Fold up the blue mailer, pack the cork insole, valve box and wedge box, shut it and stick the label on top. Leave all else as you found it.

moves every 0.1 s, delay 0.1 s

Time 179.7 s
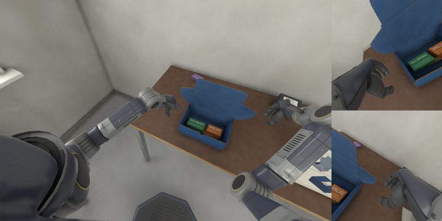C552 R611621337484598513543495590033t515522625i521570626m504571626r488571622l473574609e565623265 L504644363512599500455505411034t515478625i521429626m504429625r488429622l473427609e424616299

Rt500502500i500499500m500499500 L487478524497500497500t500498500i500501500
R500500499 L501472529498500498500
R500500498500500500500 L511468532498499498500
L516466533498499497500
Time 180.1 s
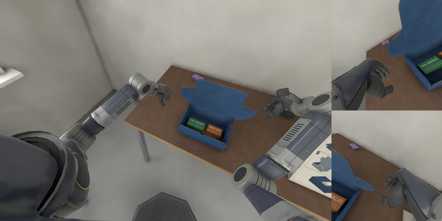C552 R611619341483598512546497589030t515524625i521569626m504570625r488570622l473572609e567619270 L501632377516599495456503410031t515476625i521431625m504430625r488430622l473428609e423607309

L518468532499500497500e517471533
L524473530499500497500e521471531
L527477527
L518486516500499499500
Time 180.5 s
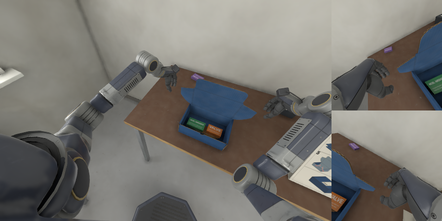C552 R611619341483598512546497589030t515524625i521569626m504570625r488570622l473572609e567619270 L511620390520598492456502410031t515476625i521431626m504430625r488430622l473428609e432595322

hold
hold
L498500498
hold
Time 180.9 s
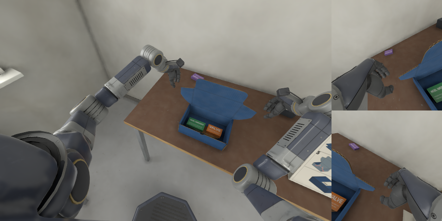C552 R611619341483598512546497589030t515524625i521569626m504570625r488570622l473572609e567619270 L513619391520598493456502410031t515476625i521431626m504430625r488430622l473428609e433594323

hold
hold
L500500499
R500499499
hold
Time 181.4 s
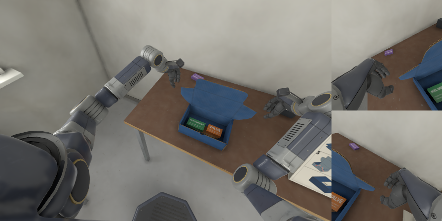C552 R611619341483598512546497589030t515524625i521569626m504570625r488570622l473572609e567619270 L513619391520598493456503410031t515476625i521431626m504430625r488430622l473428609e433594323

hold
R489502506t500504500i500495500m500495500r499495500l500496500 L512502494501501500500t500495500i500505500m500504500r500504500l500504500
R478504512t500505500i500494500r499494500l500495500 L524504489501502500500m500505500r500505500l500505500
R473505514500499500500t500505500i500494500m500494500r500494500l500495500 L528505487t500494500i500506500r500505500
R473505513t500505500i500494500m500494500r500494500l500495500 L527505487t499495500i500506500m500505500r500505500l500505500
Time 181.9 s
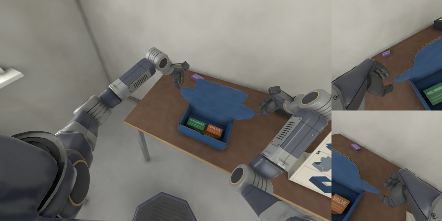C552 R604620346483598512545497589021t515529625i521564626m504565626r487565622l473567609e564620270 L521621388520598493455503411021t516471625i521436626m504435625r488435622l473432609e438595323

R473506513t500505500i500494500m500494500r500494500l500495500 L527505486t499495500i500506500m500505500r500505500l500505500
R475506512t500505500i500494500m500494500r500494500l500494500 L525505487t500495500i500506500m500505500r500505500l500505500e514499503
R484503507t500505500i500493500m500494500r500494499l500494500 L515503492t500495500i500506500m500505500r500505500l500505500
Rt500505500i500493500m500494500r500494499l500494500 L505500497t500495500i500506500m500505500r500505500l500505500
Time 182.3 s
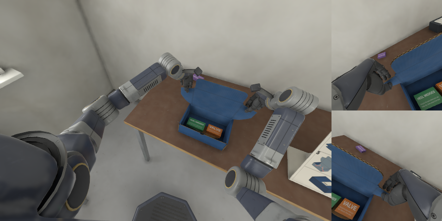C552 R594623351483598512545497589008t515534625i521557626m504557626r487558622l472561609e560621269 L531623384520598493455503411009t515465625i521443626m504441625r488440622l473438609e443595324

Rt500505500i500494500m500494500r500494500l500494500 Lt500495500i500506500m500505500r500505500l500505500
Rt500506499m500495499r500495500l500494500 Lt500494500i500505500m500505500r500506500l500505500
Rt500502499i500496499m500499499r500494500l500493500 L499499499t500499499m500505500r500506500l500505500
Rt501512496i500492497m500497498r500494500l500494500 Lt500494498i500505498m500501499r500507500l500508500
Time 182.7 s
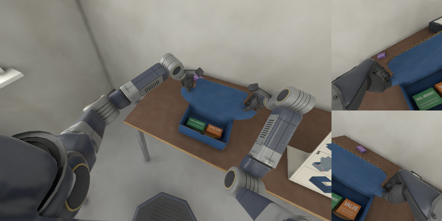C552 R594623351483598512545497589001t515537625i521552626m504553626r487552622l472554610e560621269 L531623383520598493455503411001t515462625i521447626m504446626r487446622l473444609e443595324

Rt502523490i499487494m501495497r501497499 Lt502483493i499510496m500503498r500503499
R500499499500502500500t503530486i498485493m501493497r501496498 L499500498500499500500t503472488i499514494m500505497r501504498
R499500496499509502500r501495498 L498500496497491499500t504469486i499516493m500506497r501505498
R498500493498517505500t503528487i498484493m500494497r501496498 L496500494494483499500t503471487r501504498
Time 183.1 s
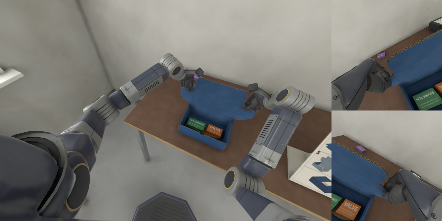C552 R594623351483598513550498587000t515538624i520551626m504551625r487550622l472549610e559622269 L531623383521597493460502408000t515461624i520448626m504448624r488449622l473450610e443596324

R497501492497521507500r501496498 L496501493492479498500
R497501492498522508500r501495498 L495501493492479497500i503517493r501504498
R496502493499522509500r501496498 L496502493493479496500l500501499
R496502493500521509500i494487494l501499499 L497502493493479496500e505502499
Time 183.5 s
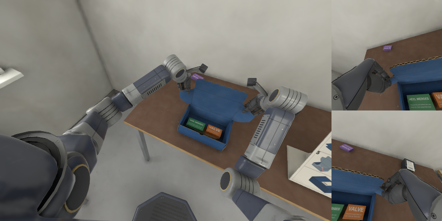C552 R592623348476596517575507566000t516537624i525549625m504551624r487550622l472549610e555622269 L529624380528595490490492401000t515461625i519449626m503448624r488448622l473451609e446598323

R495502493500521509500 L497502492493479495500
R495503493501521509500 L497503492494479494500
R496503492502521509500 L498503491494479493500
R495503492503521509500 L498503491495480492500i500515493m501504498r500504498l499500500
